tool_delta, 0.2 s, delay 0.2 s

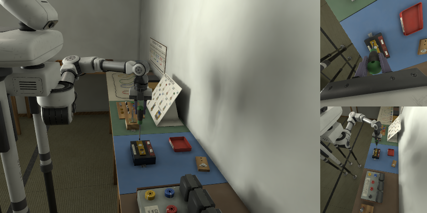R -69 480 1125, 2 100 -1, 100 -2 4, 31. Base. Camera 709, 2 37 93, 100 -7 0

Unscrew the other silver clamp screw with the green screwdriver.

R500497500500500603491 B500500500
